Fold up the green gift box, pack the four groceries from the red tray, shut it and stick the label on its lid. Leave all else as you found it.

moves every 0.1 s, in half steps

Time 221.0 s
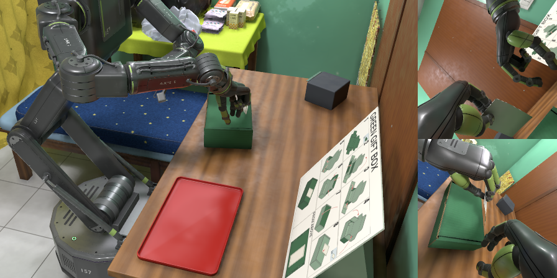C535 R521671520515599499552493585026t515526624i524567625m506568626r490540566l478539560e432621476 L519664554585551512448582523000t515457623i523444624m506446624r490457556l478458551e487666629

L504520498490468499500
L502512501494480498500
L500502503498494499500
hold
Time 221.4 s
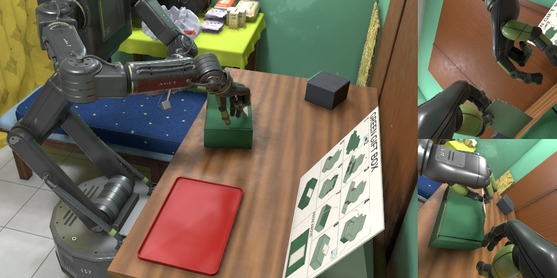C535 R521671520515599499552493585026t515526624i524567625m506568626r490540566l478539560e433621476 L520666554583551521446583513000t515457623i523444624m506446624r490457556l478458551e482668623

hold
hold
hold
R511506523500486503500t500498500i500502500m500502500 L497508503
R524514545502474504500 L496518502
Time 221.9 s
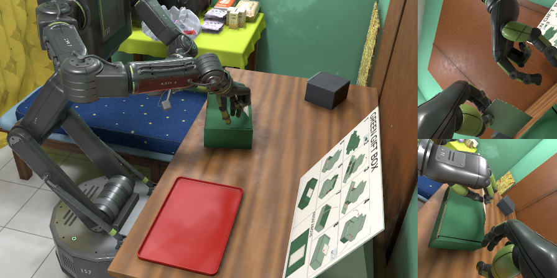C535 R522671521515599500549493587027t515526624i524567625m506568626r490540566l478539560e435621478 L519667554584551521446583514000t515457623i523444624m506446624r490457556l478458551e482668623

R530516563501470508500 L495522503499500502500
R529516573499472510500e576504550 L487520502497500503500
R527514585498476511500 L482520503499500504500
R524514588495480512500 L479520503500500506500
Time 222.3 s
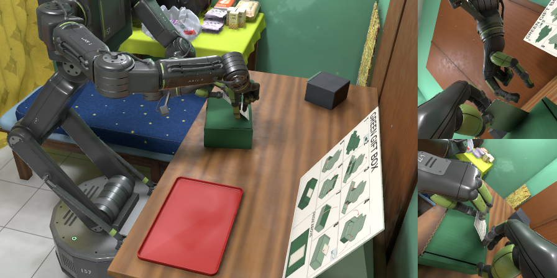C535 R528676537507600502530496595030t515524624i524569625m506570626r490540566l478539560e451623488 L517672554582553520444582513000t515457623i523444624m506446624r490457556l478458551e479670623

R519520581495482512500 L480522504501500508500
R513526564496488507500 L483520504501500508500
R504530544499494504500 L490512502
R499532526499498502500 Lt499495498
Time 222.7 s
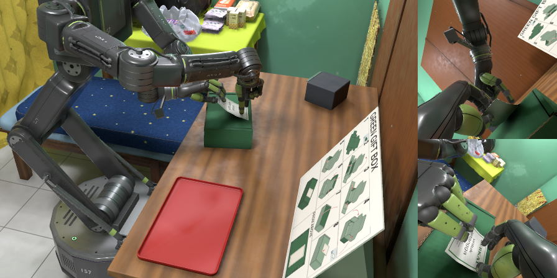C535 R531681551500600500521500598030t515524624i524569625m506570626r490540566l478539560e461626499 L514676554580557520440579513000t515457623i523444624m506446624r490457556l478458551e477672623

R497530513 L497498500
R496526505
R499516502
hold
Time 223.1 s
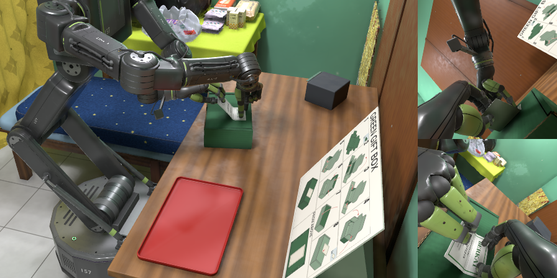C535 R531685552500600500521500598030t515524624i524568625m506569625r490540566l478539560e462628500 L514677554580557521440579513000t515458623i523445624m506446624r490457556l478458551e477672623

Ri500501501
Ri500502501
Rt499501500 Lt499496499i500502500m500503499
R497518500t499502500 L497498503t500499500i500501500m500501500
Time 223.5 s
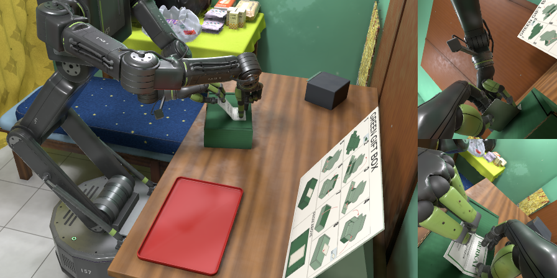C535 R532685552500600500520500598030t515523624i524568625m506569625r490540566l478539560e462628501 L514677554580557521440579513000t514458623i523445625m506446624r490457556l478458551e477672623

R497522500 L497500503t500501500i500499500m500499500
R497524500i500503501 L497502503t500503500i500496500m500497500
R496526499t499503500m501501501 L497502503t499503500m500496500
Ri500504501e500504500 L497502503i500499500
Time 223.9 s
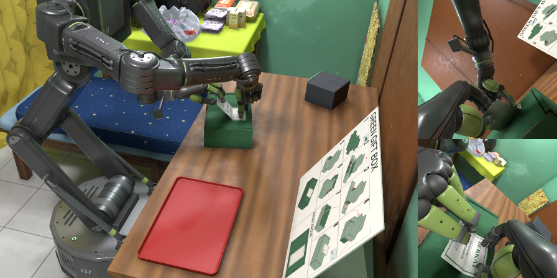C535 R532685552501600500521499598030t515523624i524567625m506569625r490540566l478539560e462629501 L513677554580557520440579513003t515461624i524442625m507444625r490457556l478458551e476673623

L499502502t499502500i500500499m500498500
Rt499503500i500505501m500502501 L496502502i500501500
L490500502t499502499
Rt499504500 L489498504
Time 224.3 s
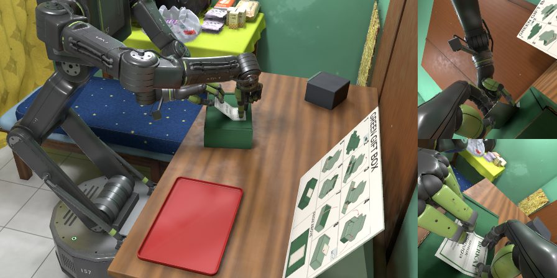C535 R531685552501600500521500598030t515523625i524568625m507569625r490540566l478539560e462627501 L512678554580557521440579513007t516464624i524442625m507442625r490457556l478458551e476673623

R497526500i500505501 L487494502
Rt498504500 L480494501t497498499e484510497
Ri500505501 L472494502t496496499e477516496
L462492501t495495498i500499500e477514493
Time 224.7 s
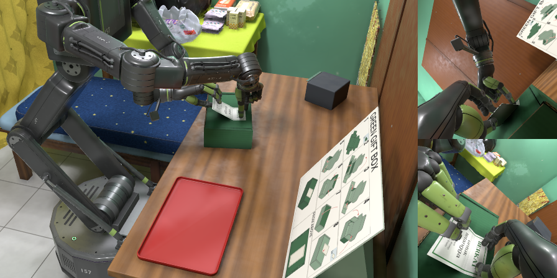C535 R532685552500600500520500598030t517524625i524569625m507569625r490540566l478539560e462627501 L510678555580557521440579513010t517467624i524442625m507442625r490457556l478458551e473675623

L455490500t495494498e474514493
Rm500502501 L469490499t495494498e481510494
R495528496t497499500 Lt497495498
Rt499497500
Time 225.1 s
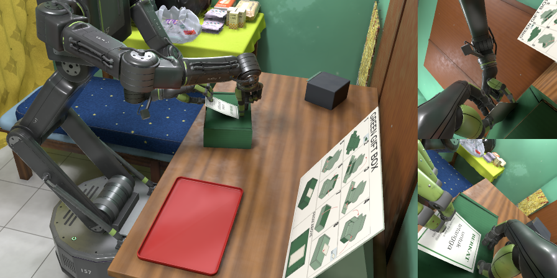C535 R532685553501600501521499598027t514528624i523571626m506570625r490540566l478539560e462628501 L504677555580557520440579513004t512460622i524441625m507442625r490457556l478458551e470677622

Ri500502501 Lt500499499
Rt499496500 Lt501501500
Rt499495501i500501501m500502502
L503500503t502502501
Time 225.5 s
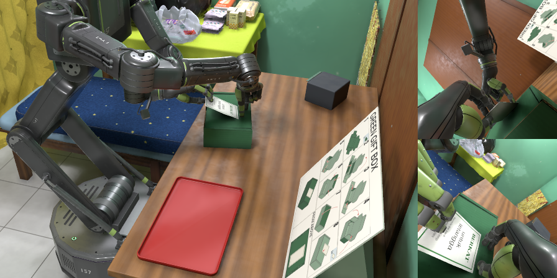C535 R532685553501600502521498598027t514527624i523570626m506569625r490540566l478539560e462628501 L504677555580557521440579513004t512460622i524441625m507442625r490457556l478458551e470677622

Rt500495501 L503502503t502502501
Rt500494500i501502500
Lt501502501
Rt500493501m500504502
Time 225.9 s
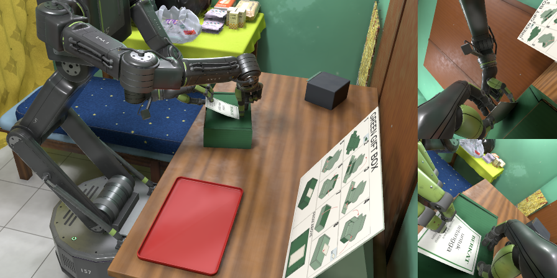C535 R532685553501600502521498598028t514526624i523570625m506568625r490540566l478539560e462628501 L504678555580557520440579513006t514462623i524441625m507442625r490457556l478458551e470677623

Ri501502501
hold
Lt501502502i500500501m500501501r500502505l501502504
Rt500494501m500505502 L503496500t501499502i500503501m500504501r500502510l501503509
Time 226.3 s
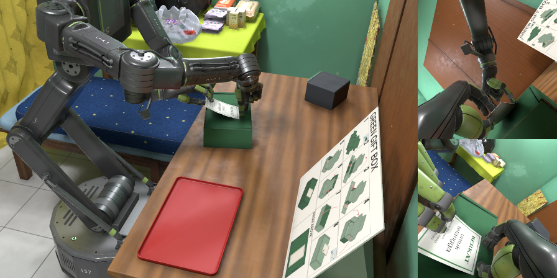C535 R532685553501600502521498598028t515525624i523570626m506568625r490540566l478539560e462628501 L504678555580557521440579513007t514463623i524441625m507442625r490457556l478458551e470677623

Rt500494501i501501500 L506492500t500497501
Rt501494501 L507490501t500494500i500506500m500506500
Rm499505502 L507490501t500494499i500506499m500505499r500500502l500500501
Rt501494501m499505502 L504492501t500495498i500503499m500502499
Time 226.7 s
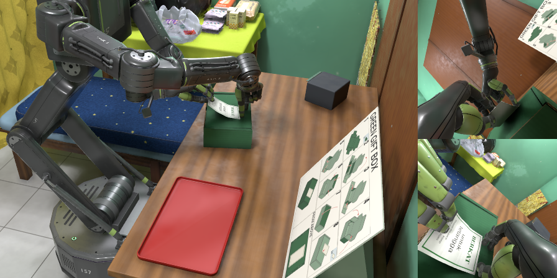C535 R532685553501600501521498598030t514524624i524570625m506569625r490540566l478539560e462628501 L505676555580557521440579513000t515461625i524446626m507447626r490459566l479461560e471677622

L504492501t501492497i499503498m499503498r500500498l500500498
Rt501499501i500499500m500502501 L510486501500500497500t501488495i499504498m499504497r500500497l501500497
Rt501506500i500497500m500498500r500500498l501500498 L516478500499500492500
Rt501511498i499494499m500495499r500500497 L516472500499500489500i499505498m500505497r500500497l501499497
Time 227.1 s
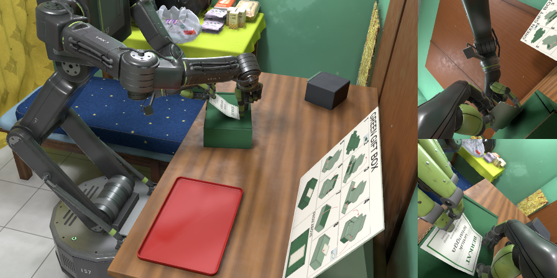C535 R532685553501600501520499598032t514523624i524571625m506569625r490540566l478539560e462628501 L507673554581555520443581513000t515459624i524446625m506447625r490460563l479461557e472676622

Rt501512498l501500497 L516470500499500492500t501490497r500500497
Rt501510498m500497499r500500497 L516468500l501499498
Rt501503500i500496500m500501500r500500497l501500497 L516466500r500500497l500500498
Rt500498500i500498500r500500497 L510476501l500500498
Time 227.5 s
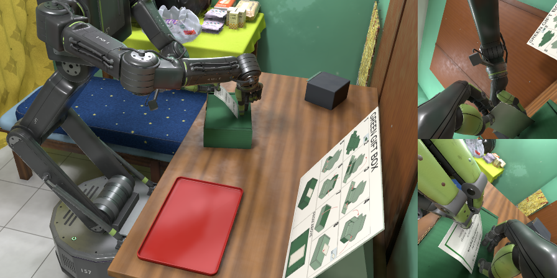C535 R532685553501600502520498598021t515531623i524569625m506565624r490540563l479539557e462628501 L510667554583552520445583513000t515458624i524447625m507447625r490460561l479460555e475673622

Rt500497501m500503501l500500498 L504490501r500499497l500500498
Rt500496501r500501499l500501499
Ri500499500r500501500l500501500 Lr500499498l500499498
R495524493t500495501m500503501r500501501l500500501
R497510495r500500502l500499502
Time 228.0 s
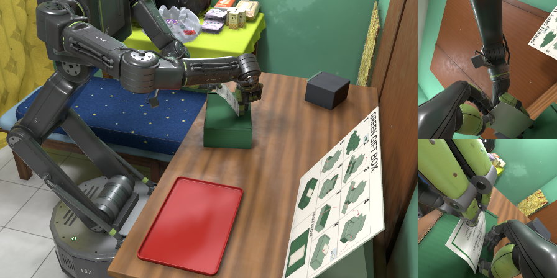C535 R532685553501600502521498598021t515531623i524569625m506566624r490541561l479540555e462628501 L511665554583552520445583513000t515458624i524447625m507447625r490459557l478460552e475673622

R498488496r500500502l500499502 Lr500499499l500499499
R527466494t500496501r500500502 L510500501
R563448494t500497501i500500501r500500502l500500502 L523498501
R557458502m500501500r500500502 L530498502e514488505
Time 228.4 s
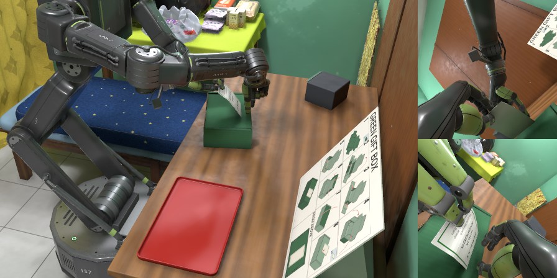C535 R539680551500600501521500598028t515526624i524569625m506569625r490541563l479539557e466625506 L514665554583552520445583513000t515458624i524447625m507447625r490458556l478458551e476673622

R523480504r500500502l500500502 L533498502
R502494501r500500502 L521498500
hold
L499498502
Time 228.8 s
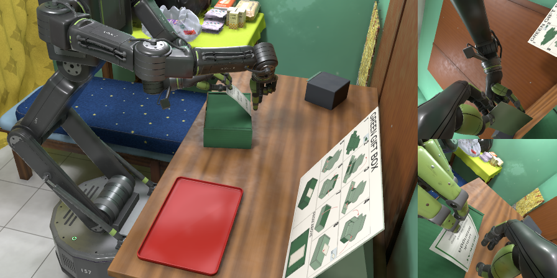C535 R542678552500600500520500598030t515524625i524569626m506569625r490541565l478539559e468624510 L519665554583552520445583513000t515458624i524447625m507447625r490458556l478458551e478671623

hold
hold
hold
L497498503
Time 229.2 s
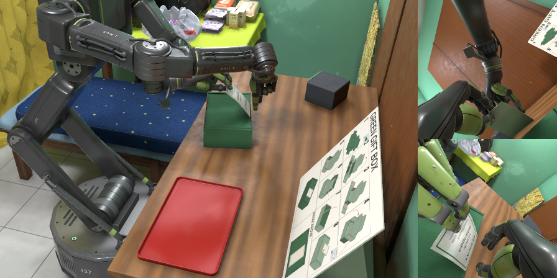C535 R542678551500600500520500598030t515524625i524569626m506569625r490541566l478539559e468624510 L519665554583552520445583513000t515458624i524447625m507447625r490458556l478458551e478671623

R498500506 L495498503
hold
hold
hold
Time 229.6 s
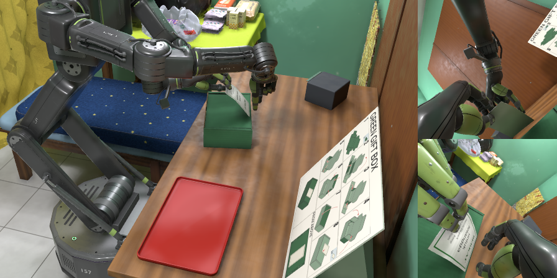C535 R542678552500600500520500598030t515524625i524569626m506569625r490541566l478539559e468624510 L518665554583552520445583513000t515458624i524447625m507447625r490458556l478458551e478671623

L492504506493500499500
L486510507487500499500
L486516507489500501500
R496496502 L489520504
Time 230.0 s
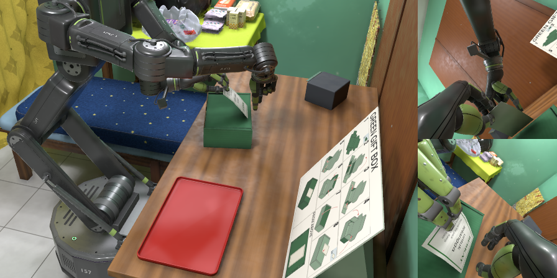C535 R542678552500600500520500598030t515524625i524569626m506569625r490541566l478539559e468624510 L516667554583553517445583508000t515458624i524447625m507447625r490458556l478458551e476673624

R480496501 L486524504499500502500
R463498502 L482526503500502503500
R452502503 L479530503
R451506505e473498461 L479532503500500503500
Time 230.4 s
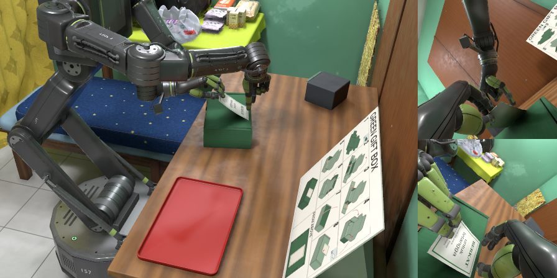C535 R537678552500600500520500598030t515524625i524569626m506569625r490541566l478539559e464625503 L514673555583554516444583508000t515458624i524447625m507447625r490458556l478458551e473676625

R458514506 L482532503
R471520506 L485530502500500503500
R482524505 L492518503
R490526502
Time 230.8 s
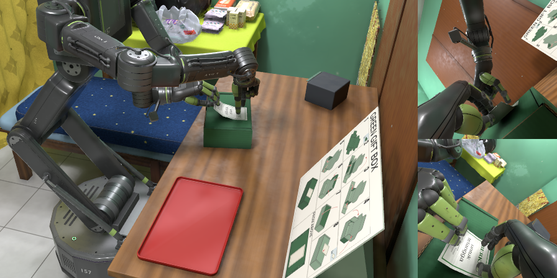C535 R529682553500600500521500598030t515524625i524569626m506569625r490541566l478539559e460626498 L510680555582555516443582508000t515458624i524447625m507447625r490458556l478458551e470678625

R494524500
R496524499
R497526497
R498534496i500501500 L499500502
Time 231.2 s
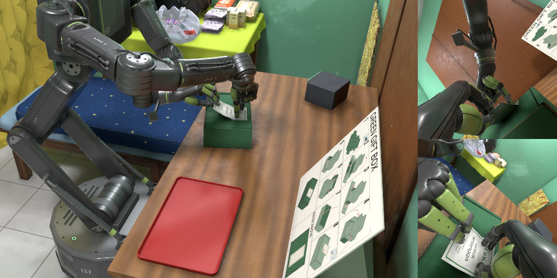C535 R528685553501600501521499598030t515524625i524569626m506569625r490541566l478539559e459628498 L510680555582555516443582508000t515458624i524446625m507447625r490458556l478458551e470678625

R498534496
hold
R497534497i499501500m500500501
hold
